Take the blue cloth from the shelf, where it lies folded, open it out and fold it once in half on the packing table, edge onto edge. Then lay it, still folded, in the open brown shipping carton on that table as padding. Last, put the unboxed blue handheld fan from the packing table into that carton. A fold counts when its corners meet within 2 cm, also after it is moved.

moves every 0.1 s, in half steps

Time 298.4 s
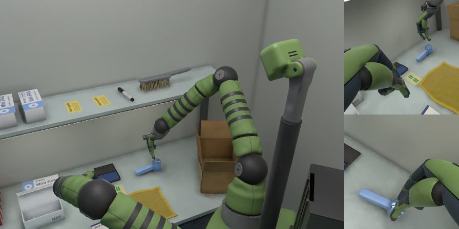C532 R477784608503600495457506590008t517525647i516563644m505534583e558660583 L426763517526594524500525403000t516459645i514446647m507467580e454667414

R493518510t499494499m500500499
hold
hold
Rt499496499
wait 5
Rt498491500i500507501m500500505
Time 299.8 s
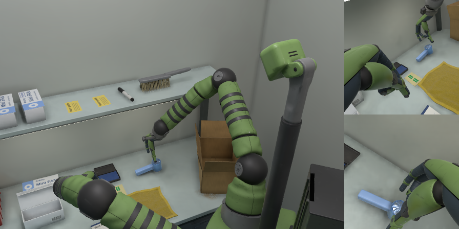C532 R476786609502600496457505590073t516490646i519594647m504562633e557662584 L426763517526594524500525403000t516459645i514446647m507467580e454667414

Rt500482495m502545511
Rm501519500
Rm500509499
hold
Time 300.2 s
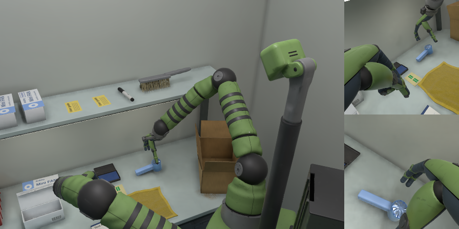C532 R476786609502600496457505590118t515473641i523611644m506609644e557662584 L426763517526594524500525403000t516459645i514446647m507467580e454667414

hold
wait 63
R495514504496500499500t500506502i500498500m500498500
R487534510494500498500t500511502i500492500m500493500
R480558520491498496500t499512504i500488500m500488500
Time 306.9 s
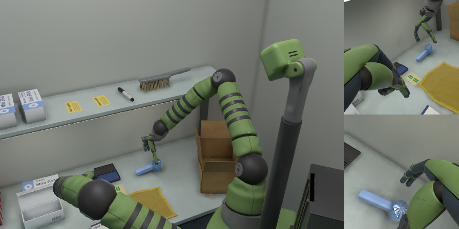C532 R475788610503600494457507590114t516478643i523608644m506608644e556664585 L426763517526594524500525403000t516459645i514446647m507467580e454667414

R475574524489498494500t499512501i500489500m500488500
R479578522491498496500t500510500i500489500m500488500
R484574515492500497500t500509499i500489500m500488500
R491564508496500499500i500489500m500488500
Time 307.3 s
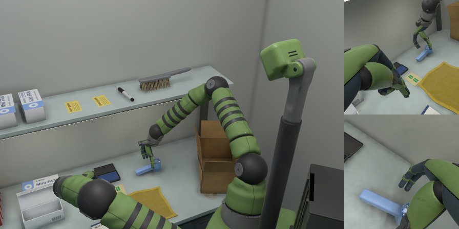C532 R472801614506599488456513589085t515492644i523593644m506592644e551676590 L426763517526594524500524403000t516459645i514446647m507467580e454667414

R496556502t500505501i500489500m500488500
R498548499t500502498i500488500m500489500
R501540498t500508499i500495500m500495500
R501526498t500506500i500495500m500496500
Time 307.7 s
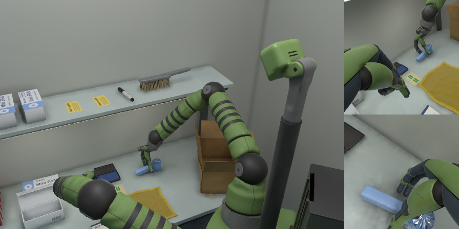C532 R471810614506599487457515589069t515495644i523579644m506579644e548683592 L426763517526594524500525403000t516459645i514446647m507467580e454667414

Rt500509501
R501502498t500501500i500496499
Rt500504501i499494499m500497499
Rt500503500i500499500m500499500
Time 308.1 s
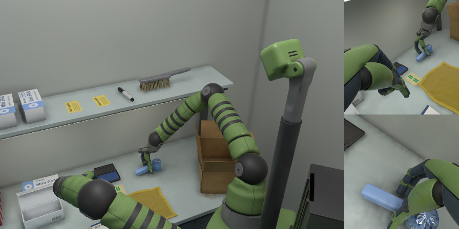C532 R471812614506599487457514589059t515501645i523575643m506576644e548685592 L426763517526594524500525403000t516459645i514446647m507467580e454667414

Rt500505501i500499500
Rt500501500i500503500
Rt500501500i500502500m500501500
hold
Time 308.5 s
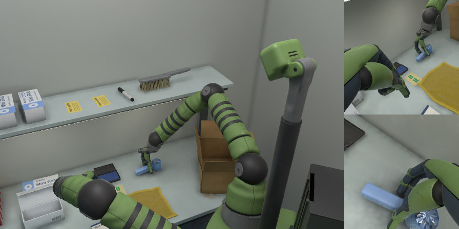C532 R471812614506599487457514589056t515505646i523576643m506576644e548685592 L426763517526594524500525403000t516459645i514446647m507467580e454667414

hold
Rt500502500i500498500m500498500
Rt500505500i500495500m500495500
hold
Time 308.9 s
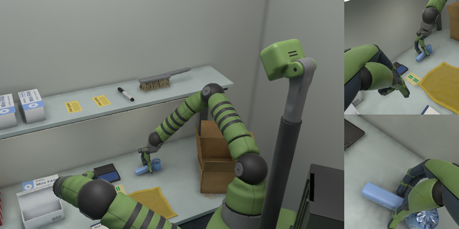C532 R471812614506599487457514589052t515508646i523574644m506575644e548685592 L426763517526594524500525403000t516459645i514446647m507467580e454667414

Rt500499500i500495500m500495500
Rt500497500i500495500m500495500
Rm500495500
Ri500496500m500495500
